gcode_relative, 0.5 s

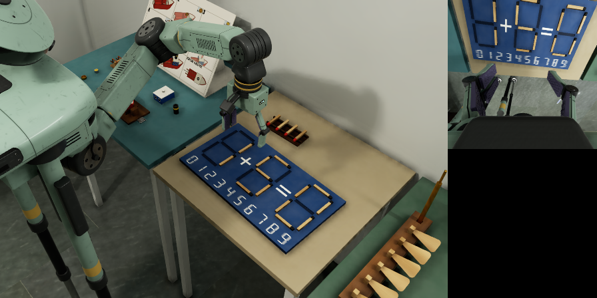R 524 -298 229, -1 1 -100, -2 -100 -1, 93. Base. Camera -138 -793 991, 54 46 -71, 65 -76 0

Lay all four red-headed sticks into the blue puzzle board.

G91 G1 X134.6 Y-1.8 Z-36.4 A-0.1 B0.2 C-1.2 S29.8
